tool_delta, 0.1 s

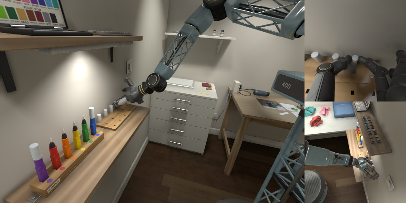R -178 390 832, -78 56 26, 27 -6 96, 16, tips 0 -21 176, 30 117 163, 0 18 178, -30 117 163. Base. Camera 443, 3 41 91, 100 -7 0

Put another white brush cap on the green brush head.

R505500497500500500485t500502499i500498501m500496499r500499501 B500500500
